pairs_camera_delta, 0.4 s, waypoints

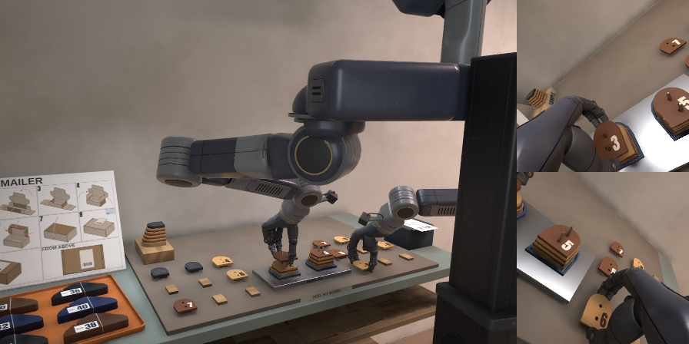R 298 261 1190, -2 98 20, -46 -19 87, 49, tips 15 13 124, 24 78 125, 6 77 125, -10 40 63, -21 39 57. L 66 220 1116, -1 98 20, 48 18 -86, 55, tips 15 -10 124, 24 -80 126, 6 -80 125, -10 -43 56, -22 -42 51. Base. Camera 497, 1 -98 -18

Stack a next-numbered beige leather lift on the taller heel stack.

R: position x=+0 y=+0 z=+0 grip=-16 thumb thumb_x=+1 thumb_y=+23 thumb_z=-4 index index_x=-1 index_y=-13 index_z=-2 middle middle_x=-1 middle_y=-11 middle_z=-3 ring ring_x=+0 ring_y=+0 ring_z=-4 little little_x=+0 little_y=+1 little_z=-3 | L: position x=+0 y=+18 z=+3 rotation rx=+0.1 ry=+0.0 rz=+0.0 grip=+2 thumb thumb_x=+0 thumb_y=+1 thumb_z=+0 index index_x=+0 index_y=-2 index_z=+0 middle middle_x=+0 middle_y=-1 middle_z=+0 ring ring_x=+0 ring_y=+0 ring_z=+0 little little_x=+0 little_y=+0 little_z=+0 | base forward=+0 left=+0 turn_left=+0.0
